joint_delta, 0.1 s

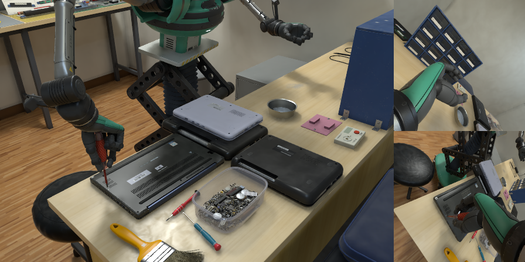R joints 14 116 -64 77 -22 72 15, 208 -648 97, 17 -16 -97, -22 95 -20, 10, tips 16 33 124, 25 58 125, 6 56 125, -10 43 56, -22 42 51. L joints -66 59 31 138 41 22 95, 363 211 207, 37 -93 -2, -93 -36 -3, 42, tips 15 -18 124, 23 -75 126, 6 -75 125, -10 -40 66, -21 -39 60. Torso joints 228. Base. Camera 765 -1092 584, -47 72 -51, 84 54 -2

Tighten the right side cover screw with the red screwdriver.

R477488563503359550329491t502516495i498491497m500496498r500500500l500500500 L500500500500500501500501t500500500i500500500m500500500r500500500l500500500 B500500500
